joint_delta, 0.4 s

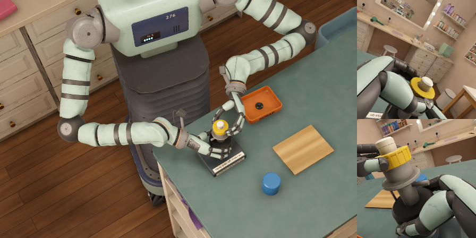R joints 48 37 -52 108 -146 34 -101, 474 59 95, -15 89 -42, 99 17 0, 63, tips 13 2 104, 17 77 105, 4 78 105. L joints 43 55 -48 136 16 -65 165, 474 59 184, 39 -88 -26, -92 -40 0, 40, tips 13 -13 105, 17 -65 105, 3 -66 105. Torso joints 242. Camera 1239 -251 1565, -51 12 -85, 34 94 -7

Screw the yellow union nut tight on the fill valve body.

R503500498497504501499485t506552484i500465494m501480497 L485540537457553706353481t506447470i499539483m501522493
